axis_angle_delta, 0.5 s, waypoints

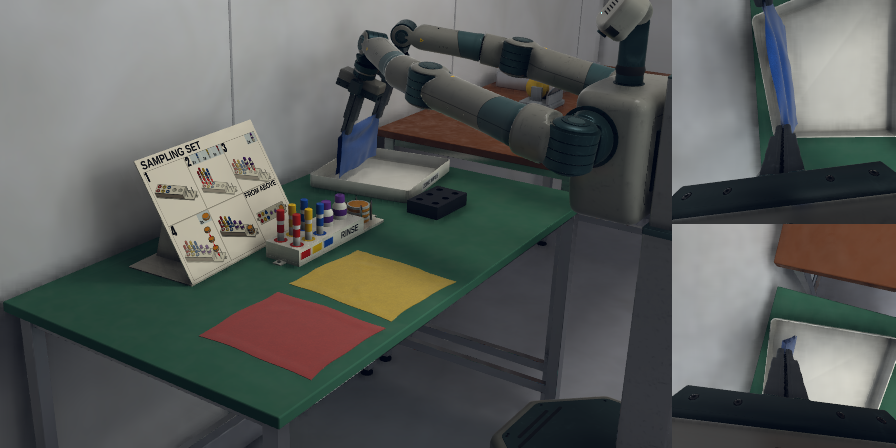R 896 -209 167, 30 5 -95, -93 -18 -31, 2. L 858 -7 167, 30 6 -95, -94 -18 -30, 2. Base. Camera -719 2066 899, 57 -73 -36, -79 -62 1

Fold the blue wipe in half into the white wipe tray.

right position: -0.1 0.1 0.2; rotation: 0.17 0.98 -0.12 0.3; gripper: 0.0
left position: 0.0 0.0 0.0; rotation: -0.15 0.98 0.14 0.3; gripper: 0.0
base: 0.0 0.0 0.0
